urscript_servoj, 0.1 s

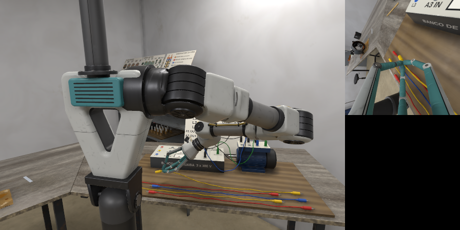R joints 57 56 -85 119 100 -39 130, 433 -11 985, -5 77 -63, 4 -63 -77, 0, tips 0 -2 200, 4 4 201, -5 4 201. Torso joints 523. Base. Camera -462 -307 1461, 94 26 -21, 26 -97 -3
servoj([1.0026, 0.9766, -1.4775, 2.0785, 1.7440, -0.6870, 2.2763])
rq_move(255)
set_thumb([0.000, -0.002, 0.200])
set_index([0.004, 0.004, 0.201])
set_middle([-0.005, 0.004, 0.201])
set_torso([0.523])
set_base([0.000, 0.000, 0.0000])

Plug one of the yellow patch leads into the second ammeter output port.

servoj([1.0523, 0.9761, -1.4531, 2.0886, 1.7625, -0.7568, 2.2427])
rq_move(174)
set_thumb([0.000, 0.029, 0.184])
set_index([-0.035, -0.020, 0.176])
set_middle([0.034, -0.019, 0.176])
